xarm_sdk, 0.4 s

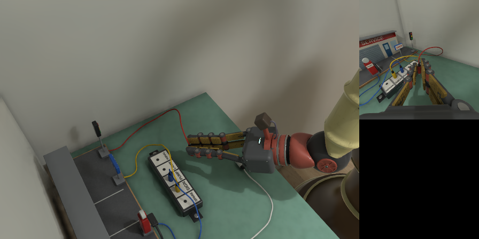R 624 -144 79, 73 -61 -32, -65 -76 -5, 11. Camera 819 283 734, -22 -61 -76, -93 38 -3
arm.set_servo_cartesian([624.4, -144.4, 79.1, -171.4, -71.3, -48.9])
arm.set_gripper_position(70)

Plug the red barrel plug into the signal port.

arm.set_servo_cartesian([649.2, -145.2, 78.0, -184.3, -82.7, -25.5])
arm.set_gripper_position(0)
